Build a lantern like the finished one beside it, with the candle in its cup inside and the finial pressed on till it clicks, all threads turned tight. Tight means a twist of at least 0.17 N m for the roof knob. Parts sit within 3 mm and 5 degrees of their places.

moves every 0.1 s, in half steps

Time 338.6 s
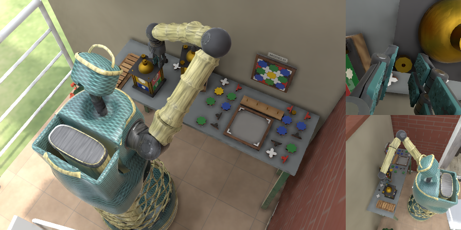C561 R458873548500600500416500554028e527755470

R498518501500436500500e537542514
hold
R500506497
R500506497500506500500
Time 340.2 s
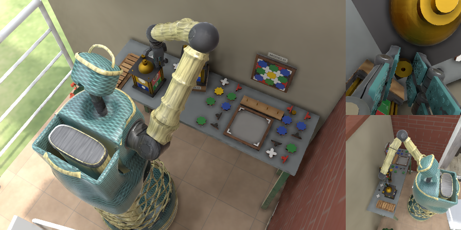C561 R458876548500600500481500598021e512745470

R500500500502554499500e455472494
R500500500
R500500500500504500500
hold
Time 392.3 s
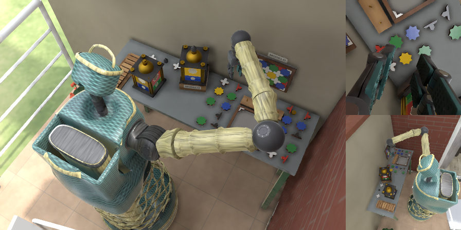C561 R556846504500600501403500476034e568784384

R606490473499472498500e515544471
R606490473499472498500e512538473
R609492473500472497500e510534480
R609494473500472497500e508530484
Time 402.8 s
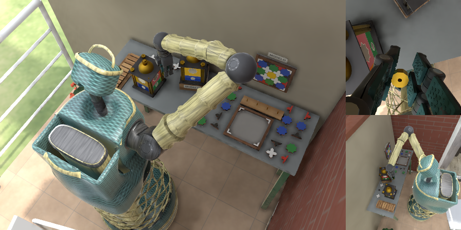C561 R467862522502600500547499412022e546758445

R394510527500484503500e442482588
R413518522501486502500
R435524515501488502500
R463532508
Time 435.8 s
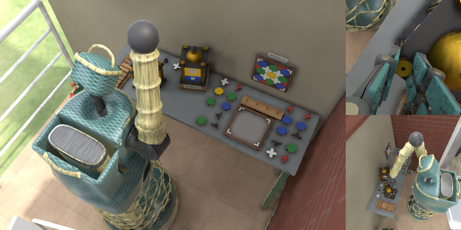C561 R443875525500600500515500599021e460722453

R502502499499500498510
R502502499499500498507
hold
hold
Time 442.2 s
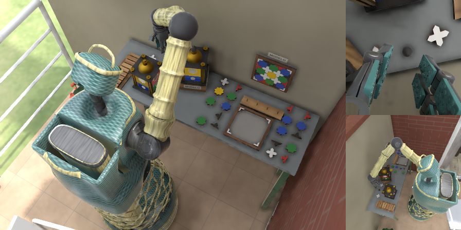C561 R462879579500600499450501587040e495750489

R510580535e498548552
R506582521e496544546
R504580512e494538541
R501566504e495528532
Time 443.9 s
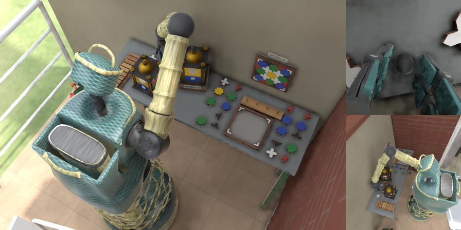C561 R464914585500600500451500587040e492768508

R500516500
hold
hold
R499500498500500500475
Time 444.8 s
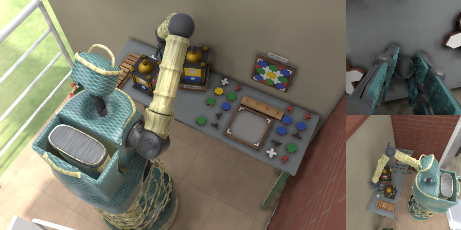C561 R464916585500600500451500587024e492769509

R500484500
R499462498
R497432492
R492408486e507446451
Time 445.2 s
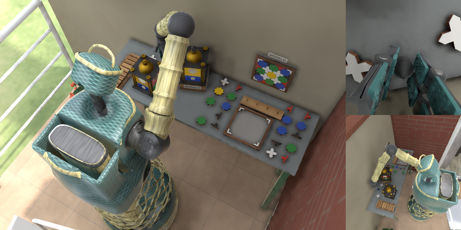C561 R463905584500600500451500587024e492764505

R483396475e506438439
R479398463e501436436
R470406452e495436432
R466410443e493438429
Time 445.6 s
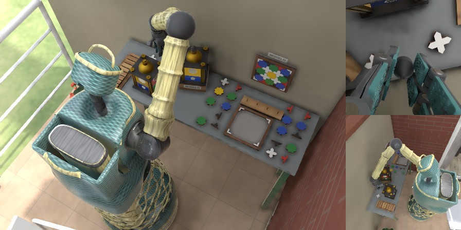C561 R458883575500600500451500587024e492750491

R462414438e489440427
R461414437e491444426
R461416437e492448425
R462416436e494452424
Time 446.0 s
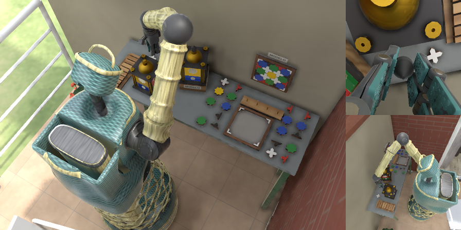C561 R450864561500600500451500587024e489737474

R462418436e494456424
R461420437e494460424
R462436441
R468460449
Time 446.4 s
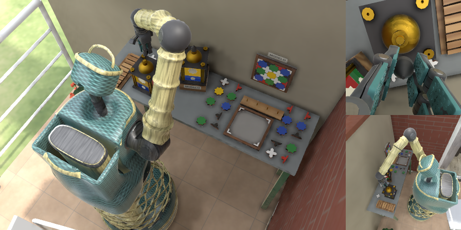C561 R442849548500600500451500587024e487729458

R478498462
R486534475
R491548489
R496542498e500508523
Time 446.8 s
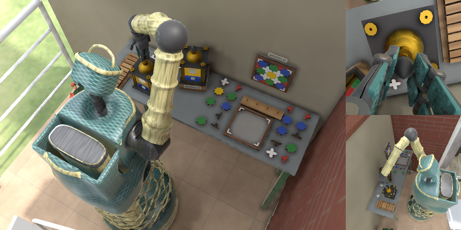C561 R439855544500600499451500587024e485727456

R499524498e504508515
Re502502503
hold
hold
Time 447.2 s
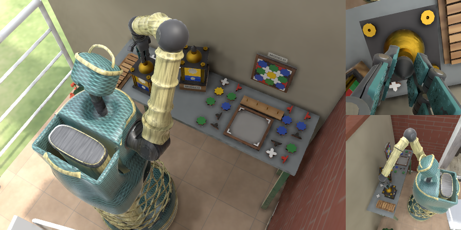C561 R439856543500600500451500587024e485728458

R498510501
R501518502
R500520500500500497500
R498518501
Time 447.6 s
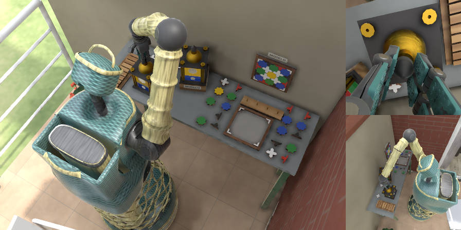C561 R439860544501600500451501587024e484728460

R498510501
R500504500
hold
hold
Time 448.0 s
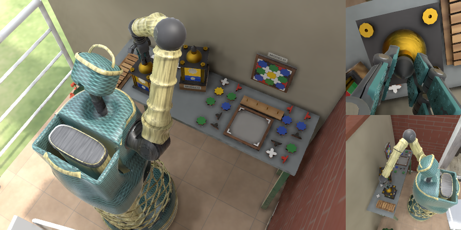C561 R439860544501600500451501587024e483728460

R498506501
R500508500500500500510
R500508500
hold
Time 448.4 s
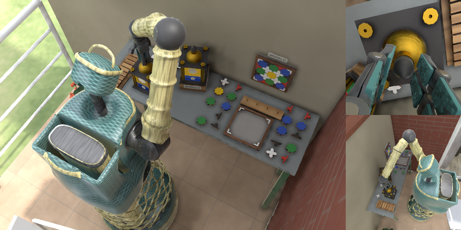C561 R439861544501600500451501587034e483729461

hold
R500498500
R500484500
R500470500
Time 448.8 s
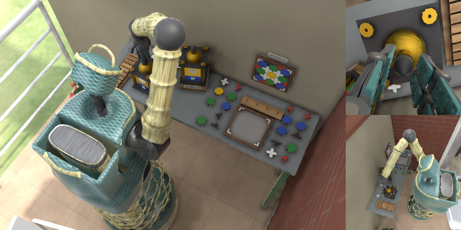C561 R439859544501600500451501587034e483728460

R499464498501500502500
R499466498e518498481
R500480500498500501500e515500490
hold
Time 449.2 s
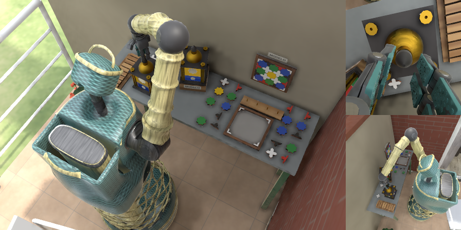C561 R439853543500600500451500587034e485727456

hold
R498502501500500500466
hold
hold
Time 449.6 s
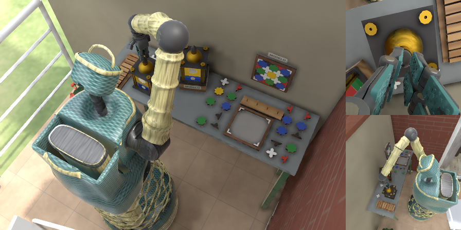C561 R439853544500600500451500587001e485727456

hold
hold
R499510498
R500518500
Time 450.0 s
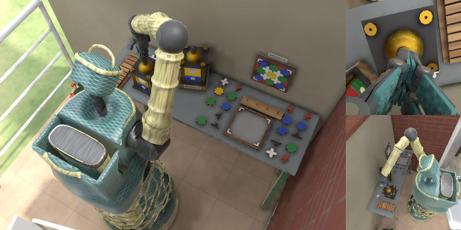C561 R439854544500600500451500587000e485727457

R500520500
R500520500
R499522498
R500530500
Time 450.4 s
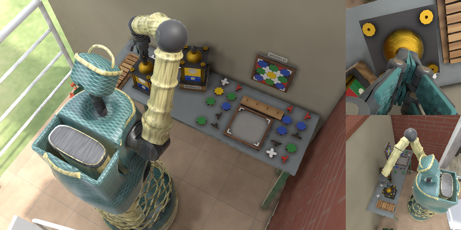C561 R439856544500600500451500587000e485728458

R500534500
R500536500
R500538500
hold
hold
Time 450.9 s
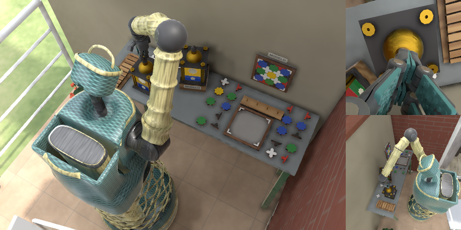C561 R439856544500600501451499587000e484728458

R502526499
R502514499
R500502500e506502501
R500492500499500498530e508500497
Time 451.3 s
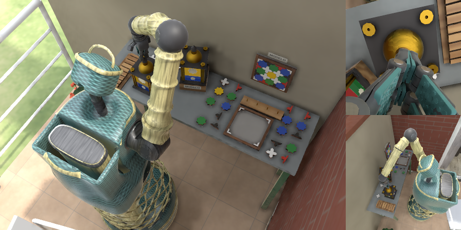C561 R439856544500600500451500587000e485728457

R500490500500500500500e503496495
Re500496497
hold
hold
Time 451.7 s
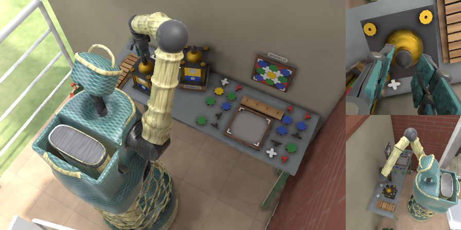C561 R439854544500600500451500587036e485727457

hold
R499504498
R499516498
R500528500
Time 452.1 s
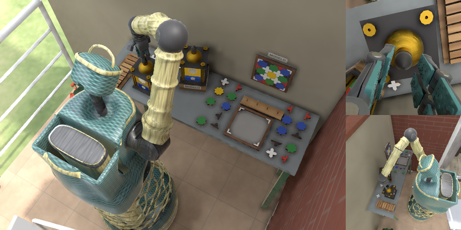C561 R439856544500600500451500587036e485728457

R500536500
R500534500
R500520500
hold
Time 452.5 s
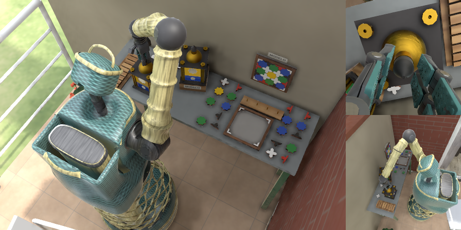C561 R439861544500600500451500587036e483729461

hold
R500502500500500500478
hold
hold
hold
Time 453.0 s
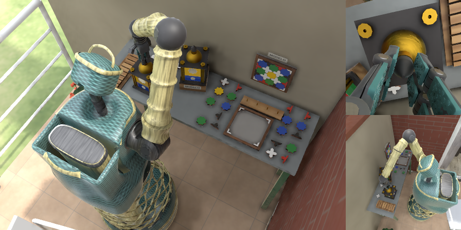C561 R439861544500600500451500587024e483729461

hold
hold
R500500500
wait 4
R500500500500500500512
hold
hold
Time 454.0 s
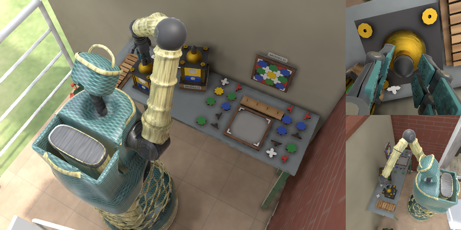C561 R439861544500600500451500587036e483729461

hold
R499494498
R499480498e507496487
R497456500e512492476
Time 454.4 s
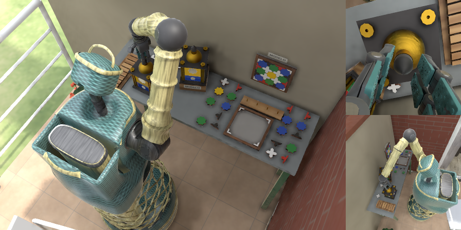C561 R439858544500600500451500587036e484728459

R496434501e510488464
R483434501500500500524e500488467
R462448500e484490482
R437470501e464492500
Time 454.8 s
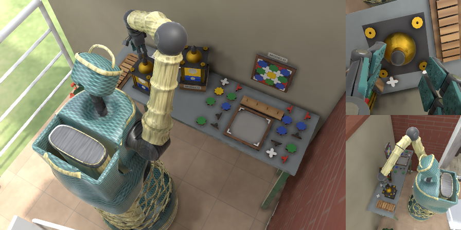C561 R433845544500600500451500587061e484726453

R413488502e447494516
R400500502e456504532
R400504502e471512541
R419504500e472510532
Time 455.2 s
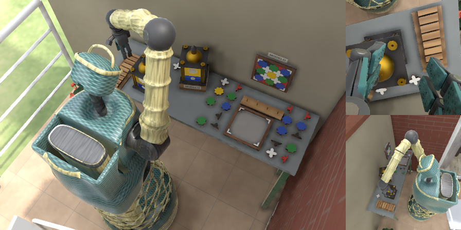C561 R413844544501600500451500587060e474726458

R443502499e472504519
R466502499e482502509
R486502501e494502505
Re501502502
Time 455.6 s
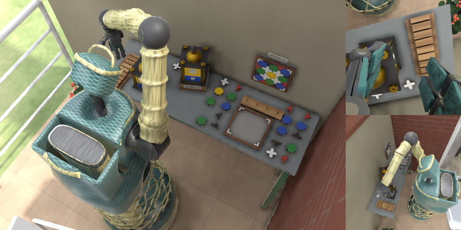C561 R406844544500600500451500587060e470726461

hold
hold
hold
hold
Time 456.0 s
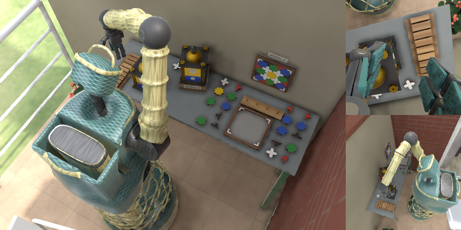C561 R406844544500600500451500587060e470726461

hold
hold
hold
hold
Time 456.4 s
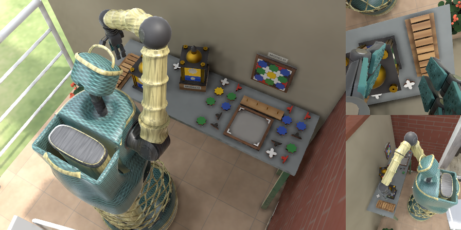C561 R407844544500600500451500587060e470726461

hold
hold
hold
hold
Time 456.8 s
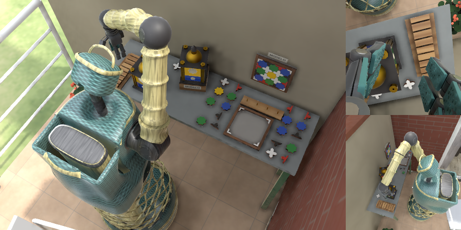C561 R407844544500600500451500587060e470726461

done
